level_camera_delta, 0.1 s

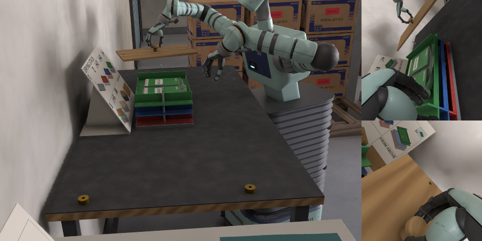R -140 415 1944, -1 100 0, -97 -1 -25, 28, tips 13 19 104, 19 59 105, 4 60 105. L 105 422 1408, -18 98 -1, 61 10 -79, 28, tips 13 -19 104, 18 -59 105, 3 -59 105. Base. Camera 1444, -1 39 92, 100 3 0

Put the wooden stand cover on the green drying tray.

R511493496500490500485t503523493i499485495m500492497 L500500500t500500500i500500500m500500500 B500500500
